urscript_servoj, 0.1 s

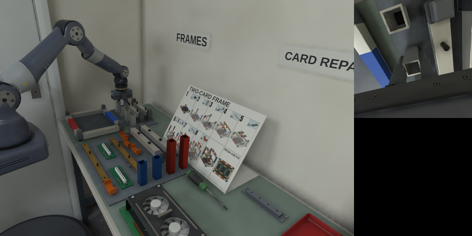R joints -9 61 61 0 58 -69, 627 93 37, 0 0 -100, 98 -20 0, 24. Torso joints 516. Base. Camera -63 -953 547, 68 61 -41, 68 -73 5
servoj([-0.1618, 1.0725, 1.0606, 0.0025, 1.0079, -1.2042])
rq_move(198)
set_torso([0.516])
set_base([0.000, 0.000, 0.0000])

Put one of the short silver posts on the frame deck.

servoj([-0.1688, 1.0303, 1.0661, 0.0025, 1.0438, -1.1971])
rq_move(255)
